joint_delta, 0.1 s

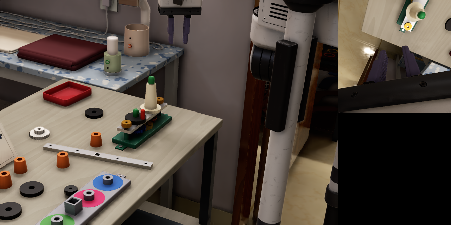R joints 77 110 -73 123 -64 93 -94, 605 -67 244, 0 0 -100, 59 81 0, 29. Torso joints 623. Base. Camera -397 1015 716, 62 -66 -43, -71 -70 4

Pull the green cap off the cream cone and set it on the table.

R431498477514485477670500 T499
